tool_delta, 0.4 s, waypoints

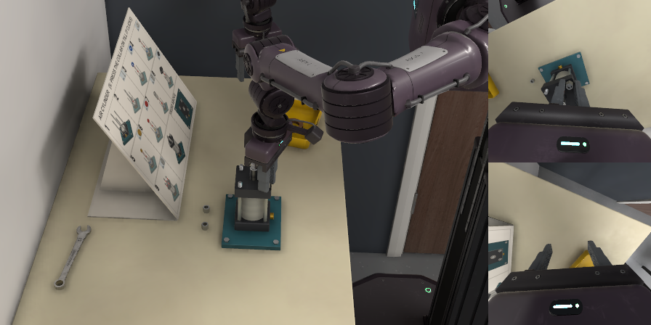R 47 1062 1589, 0 100 0, 92 0 38, 70. L 61 1002 1118, 0 100 0, -46 0 -89, 17. Base. Camera 1995, 1 65 76, 100 -2 0

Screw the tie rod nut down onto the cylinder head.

R500499499500500500500 L499500497500500500483 B500500500
